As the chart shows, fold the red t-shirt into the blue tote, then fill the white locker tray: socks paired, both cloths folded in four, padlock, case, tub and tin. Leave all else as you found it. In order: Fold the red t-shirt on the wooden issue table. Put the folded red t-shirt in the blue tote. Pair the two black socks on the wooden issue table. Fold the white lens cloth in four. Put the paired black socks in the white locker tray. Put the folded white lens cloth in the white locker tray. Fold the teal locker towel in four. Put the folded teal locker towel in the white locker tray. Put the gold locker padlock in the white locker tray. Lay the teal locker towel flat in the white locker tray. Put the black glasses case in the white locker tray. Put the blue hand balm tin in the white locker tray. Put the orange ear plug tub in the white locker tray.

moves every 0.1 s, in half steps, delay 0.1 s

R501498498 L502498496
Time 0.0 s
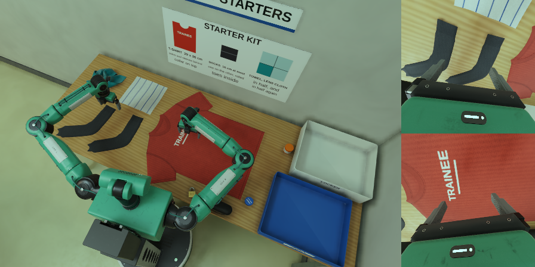C561 R495843433500600500595500468110e564799372 L373826473500600500595500470110e306785409

R504496502503500499500
R507492508508500497500
R512486517516500494500
R517480525524502491500
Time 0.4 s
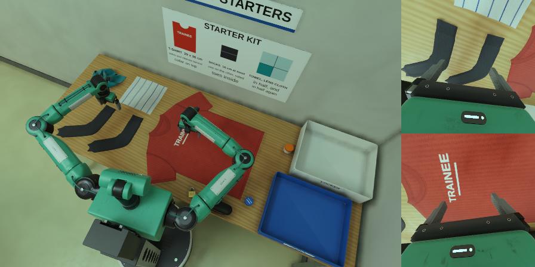C561 R496842434502600503595499468110e564798372 L373826473500600500595500470110e306785409

R521476532528502491500
R523472535529502489500
R523472535530502488500
R523472535532502488500
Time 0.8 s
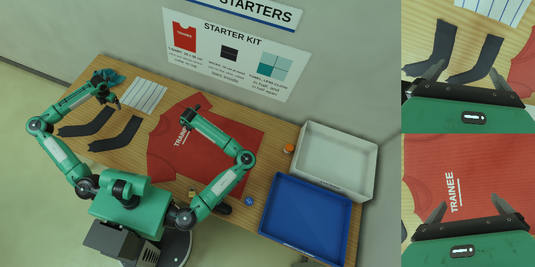C561 R500837442509597523594499467110e565796370 L373826473500600500595500470110e306785409

R523472535531502490500
R523470535531502490500 L501496498
R523470535532502488500
R523470535530502488500
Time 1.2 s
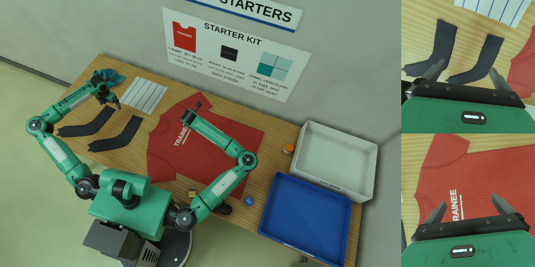C561 R505831449517589543594499466110e566793368 L373826473500600500595500470110e306785409

R522470532529502489500
R522470532531502490500
R524468533532500488500
R524468533532502488500
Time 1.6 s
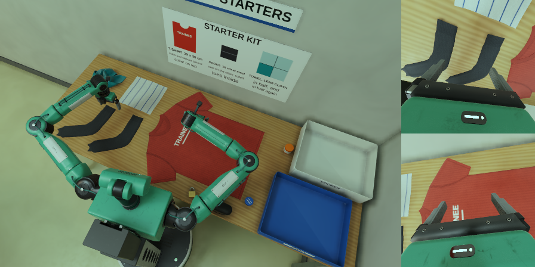C561 R509825457524575561593499464110e568792366 L373826473500600500595500470110e306785409

R522468532531502490500
R521468532529502489500
R522468532530502488500
R521468532532502488500
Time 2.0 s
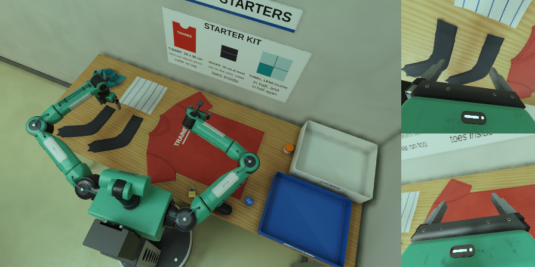C561 R514819464531559575593499463110e569792365 L373826473500600500595500470110e306785409

R521468530531502490500
R523466531531502490500
R523466531530502488500
R521468530529502489500
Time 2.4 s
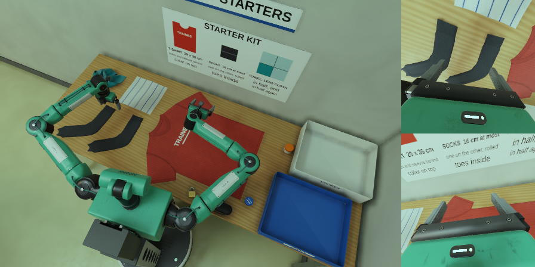C561 R518812472536538585592500462110e569793365 L373826473500600500595500470110e306785409

R516472523524500491500
R513480515519500493500
R508486506512500497500
R504494502505500498500
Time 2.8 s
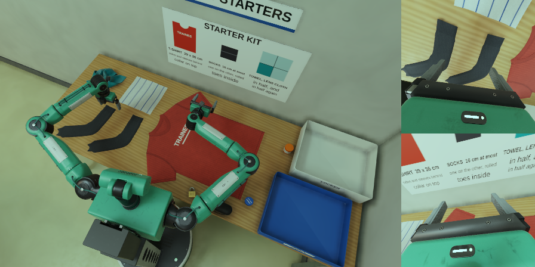C561 R521808476538522590592500461110e569795365 L373826473500600500595500470110e306785409

hold
hold
R502498496
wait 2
R503496495
hold
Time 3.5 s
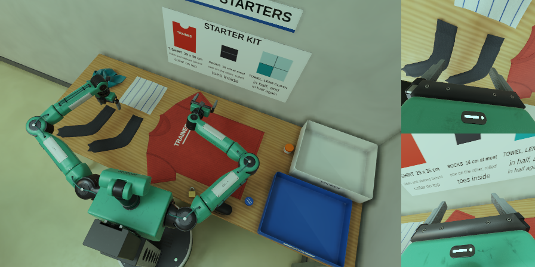C561 R521807477538521590592500461110e569795365 L373826473500600500595500470110e306785409

hold
R504498497
hold
B500499499
B502491496
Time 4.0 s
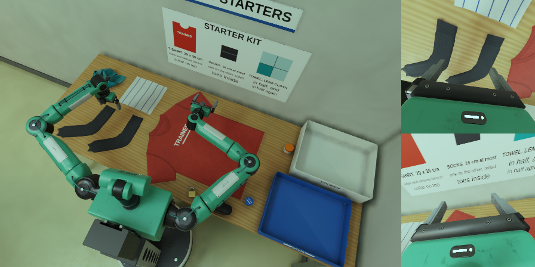C561 R522807476538521590592500461110e570795365 L373826473500600500595500470110e306785409

B504476489
B507460481
B508450476
B508448475
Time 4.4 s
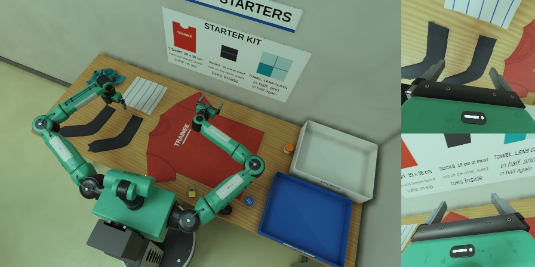C561 R534807472541521589591499459110e580795359 L386826473500600500594500467110e318784412

B507454478
B505466483
B503483491
hold
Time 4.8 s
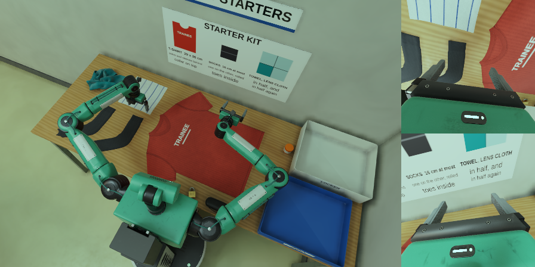C561 R566807461546521586588500453110e602795346 L418825472499600500592501461110e344785415

hold
hold
hold
hold
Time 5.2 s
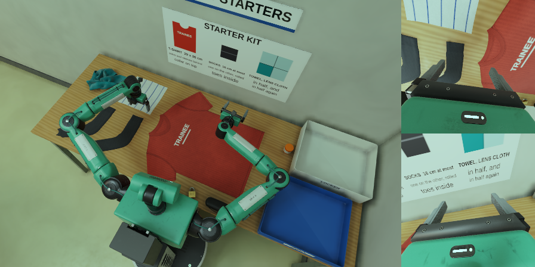C561 R566807461546521586588500453110e603795346 L418826472500600500592500461110e345785415

hold
hold
hold
hold
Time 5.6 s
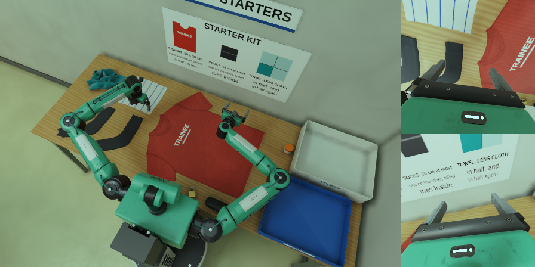C561 R567807461546521586588500452110e604795345 L419826472500600500592500460110e345785416

hold
R502496496 L502496496
R501488498e499492502 L501486498e505488504
R501474498e499476502 L501472498e505474504
R500458496e499462502 L502458496e505460504
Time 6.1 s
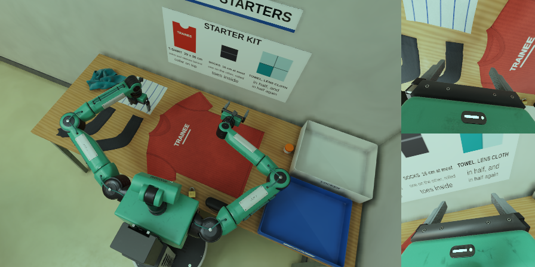C561 R567806461546521586588500453110e604794345 L419825472500600500592500461110e345784416

R500448496e499454502 L500448496e505454503
R502442496e497452501 L500442496e505452503
R501450498e499458502 L501450498e505456503
R501458498e499462502 L501456498e505460504
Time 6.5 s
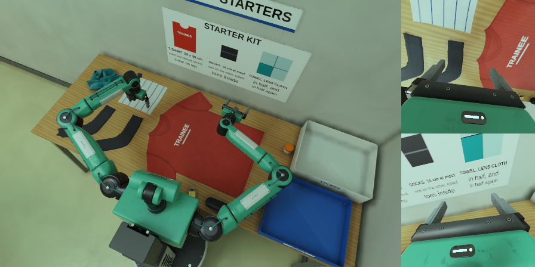C561 R567796461546521586588500453110e603785345 L418815472500600500592500460110e345775415

R501460498e499464502 L501458498e505460504
R502458496e499462502 L501458498e505458504
R500456496e499460502 L502454496e505456504
R500454496e499458502 L502452496e505454504
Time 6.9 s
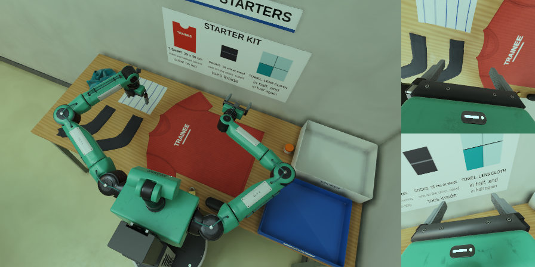C561 R567788461546521586588500453110e603776345 L418806472500600500592500461110e345766416

R502454496e498458504 L500454496e505454504
R502454496e499456502 L501454498e505454504
R501458498e498458504 L501460498e503456504
R501470498e498466504 L501470498e503462504
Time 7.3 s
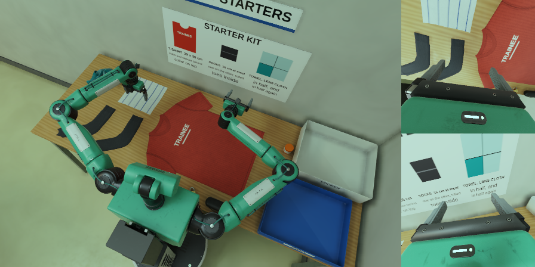C561 R567778461546521586588500453110e604767345 L418797472500600500592500461110e345757416

R501486498 L500486496
R502496496
hold
L501494498
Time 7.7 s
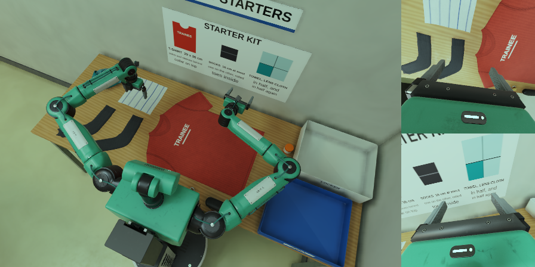C561 R567775461546521586588500453110e604762346 L418794472500600500592500461110e345752415

hold
hold
R499498497
R499504497499500502500
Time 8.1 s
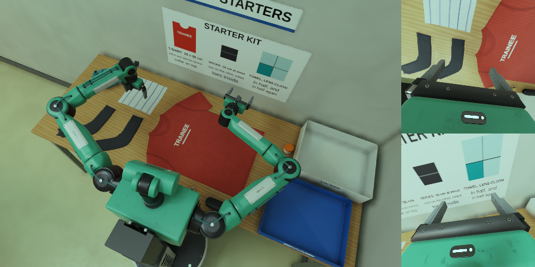C561 R567775461546521586588500453110e604762345 L418793472500600500592500461110e345752415

R498510499496498505500
R496516498492496507500
R494524499490496511500
R491532500490494513500e500500500
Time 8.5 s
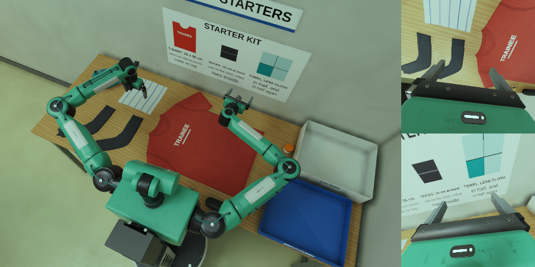C561 R566777461545525586589501454110e604763345 L418793472500600500592500461110e345752415

R487538499488494516500e500498500
R486542498484494519500e499502502
R482546496484492521500e498506504
R476550495482490525500e499504502
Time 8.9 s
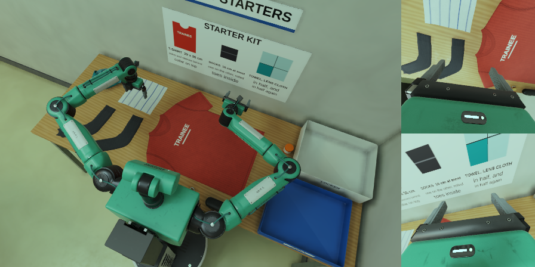C561 R564785462538537585590507457110e604763345 L418793472500600500592500461110e345752415

R472554494480490528500e499504502
R468554492480492533500e498504504
R464554488479492536500e498504504
R457552484480490539500e499506502
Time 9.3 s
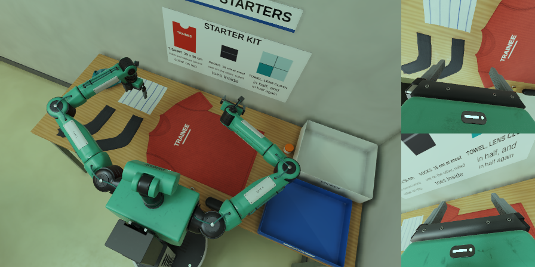C561 R558796461523555580590520460110e604764345 L418793472500600500592500461110e345752415

R453550483480490544500e503512499
R449546481479492545500e502512501
R445538481479494550500e498504504
R443530480480496552500e499506502
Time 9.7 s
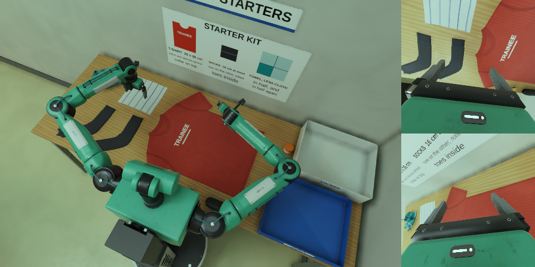C561 R548807458500570572583541461110e604765345 L418793472500600500592500460110e345752415

R442516482481500555500e498508504
R441508484482502558500e498506504
R444498487483504560500e498506504
R450486494484508563500e503512499
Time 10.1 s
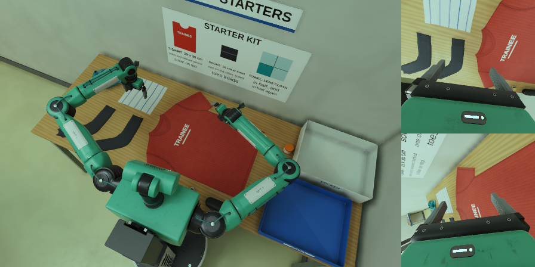C561 R536812455471573562562564454110e604766345 L418793472500600500592500461110e345752415

R456478499485512566500e503516499
R463470505487516567500e503514499
R474462512487520567500e499510502
R485454522486524568500e498508504
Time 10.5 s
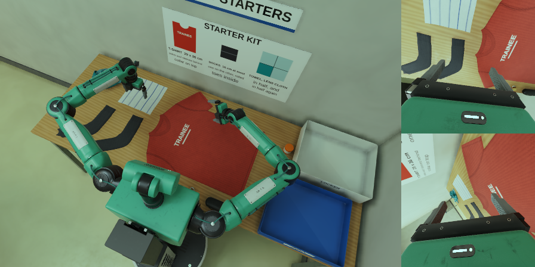C561 R527808456445559559523578442110e605767344 L418793472500600500592500461110e345752415

R502454529486528568500e498512504
R516454536485532566500e502518501
R532460541484536563500e502520501
R545464545484540563500e502516501
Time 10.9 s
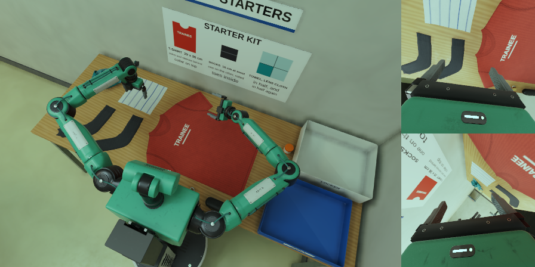C561 R526799462434536566473571435110e605768344 L418793472500600500592500461110e345753415

R559474548482544562500e499512502
R573484547478546561500e500510500
R581498544476548557500
R589504541476548555500
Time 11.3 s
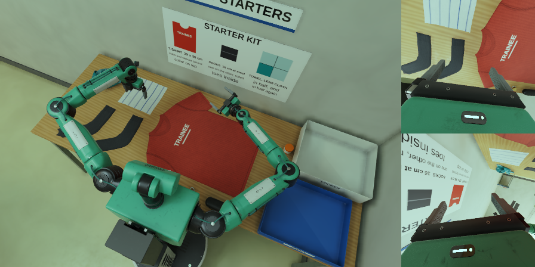C561 R538795473446519582428540443110e606770344 L418794472500600500592500461110e345753415

R593524532474548552500e501518503
R595536524470550550500e499512502 Le505496504
R592546516469550547500
R590562506468548545500e497512505
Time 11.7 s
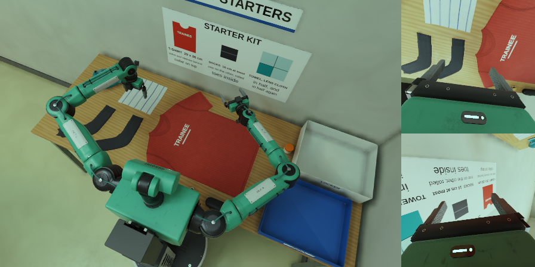C561 R558798480470519594405500470110e606772343 L419793472500600500592500460110e345751415

R586560500465548541500e496500505
R582568490462548540500e495496506 Le505502504
R571568480461546537500e495492506
R563566470461544532500e494490508 Le505488504
